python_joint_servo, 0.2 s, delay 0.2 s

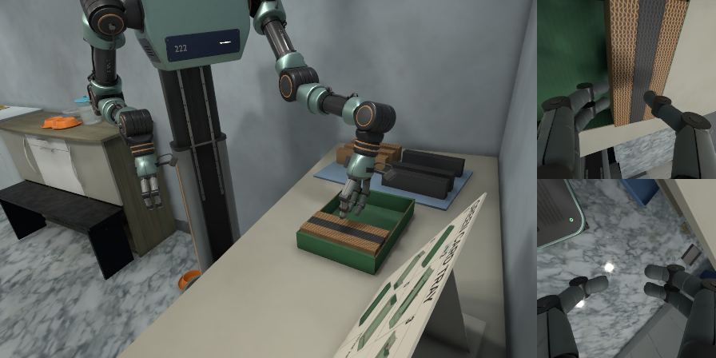R joints -43 7 135 0 -74 22, 261 -266 106, 30 -6 -95, 91 -27 30, 40, tips 0 -29 130, 12 28 131, -12 28 131. L joints 35 -4 53 15 -88 111, 589 129 95, -1 -32 -95, 34 -89 29, 43, tips 0 31 146, 12 -29 147, -12 -29 147. Torso joints 875. Base. Camera 1130 -388 547, -79 44 -43, 52 85 -9
right.servo_j([-0.753, 0.124, 2.351, 0.005, -1.296, 0.380])
right.gripper.move(0.040)
right.move_thumb(0.000, -0.029, 0.130)
right.move_index(0.012, 0.028, 0.131)
right.move_middle(-0.012, 0.028, 0.131)
left.servo_j([0.608, -0.064, 0.926, 0.270, -1.538, 1.945])
left.gripper.move(0.043)
left.move_thumb(0.000, 0.031, 0.146)
left.move_index(0.012, -0.029, 0.147)
left.move_middle(-0.012, -0.029, 0.147)
torso.move(0.875)
base.move(0.000, 0.000, 0.000)

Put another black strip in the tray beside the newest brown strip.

right.servo_j([-0.753, 0.121, 2.351, 0.004, -1.296, 0.379])
right.gripper.move(0.039)
right.move_middle(-0.012, 0.027, 0.130)
left.servo_j([0.518, 0.050, 1.156, 0.316, -1.674, 1.915])
left.move_index(0.012, -0.030, 0.147)
